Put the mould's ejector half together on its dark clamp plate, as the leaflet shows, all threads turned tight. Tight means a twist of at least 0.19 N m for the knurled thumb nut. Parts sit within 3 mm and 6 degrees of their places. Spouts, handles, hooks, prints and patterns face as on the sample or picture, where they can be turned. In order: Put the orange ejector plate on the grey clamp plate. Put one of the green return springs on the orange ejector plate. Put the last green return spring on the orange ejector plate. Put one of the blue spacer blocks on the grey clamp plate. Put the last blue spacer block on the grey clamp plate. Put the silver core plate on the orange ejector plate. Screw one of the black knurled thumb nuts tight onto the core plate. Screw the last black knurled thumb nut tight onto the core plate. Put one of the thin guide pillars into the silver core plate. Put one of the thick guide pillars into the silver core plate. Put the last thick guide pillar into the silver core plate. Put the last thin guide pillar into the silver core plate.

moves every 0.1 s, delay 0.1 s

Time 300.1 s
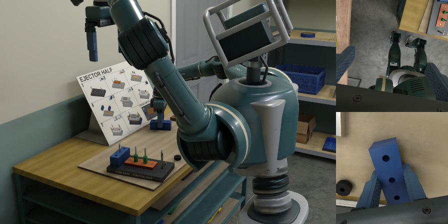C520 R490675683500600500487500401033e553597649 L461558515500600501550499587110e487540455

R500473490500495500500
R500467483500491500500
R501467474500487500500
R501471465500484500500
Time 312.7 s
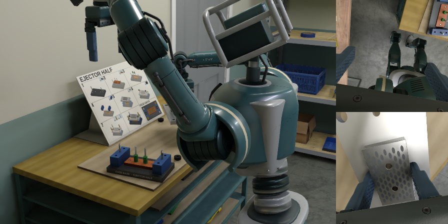C520 R509649657501600501598499521054e585589654 L461558516500600501550500587110e487540455

R476490450499485500500e472487496
R476490450500485500500e470489495
R476492450500484500500e467489493
R476493451500484500500e465490491
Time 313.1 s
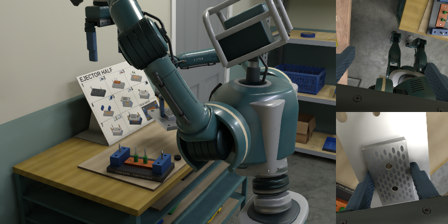C520 R499646635501600500590499543054e573584652 L461558516500600501550500587110e487540455

R476493450500484501500e464491489
R477494450500483501500e463491486
R477494451500482500500e462492484
R478495453500482500500e463494482
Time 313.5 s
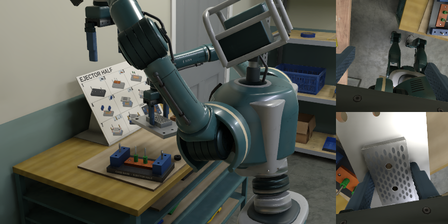C520 R489646614501600501576499565054e557581647 L461559516500600501550500587110e487540455

R479495455499482500500e464496480
R481496459500482500500e468497480
R483496464500482500500e472498481
R485498468500483500500e475500482
